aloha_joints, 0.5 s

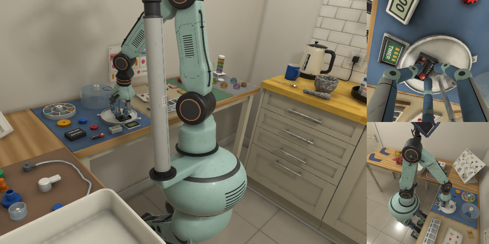R joints -22 -1 137 -18 29 37, 297 104 31, 14 -3 -99, 99 1 14, 26, tips 0 -20 147, 19 11 148, -18 11 147. Torso joints 196. Base. Camera -640 677 582, 62 -63 -47, -68 -73 10
[-0.385, -0.023, 2.392, -0.318, 0.503, 0.640, 0.18, 0.000, -0.020, 0.147, 0.019, 0.011, 0.148, -0.018, 0.011, 0.147, 0.196, 0.000, 0.000, 0.000]

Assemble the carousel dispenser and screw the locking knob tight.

[-0.397, -0.093, 2.401, -0.279, 0.562, 0.513, 0.29, 0.000, -0.029, 0.147, 0.025, 0.014, 0.147, -0.025, 0.014, 0.147, 0.196, 0.000, 0.000, 0.000]
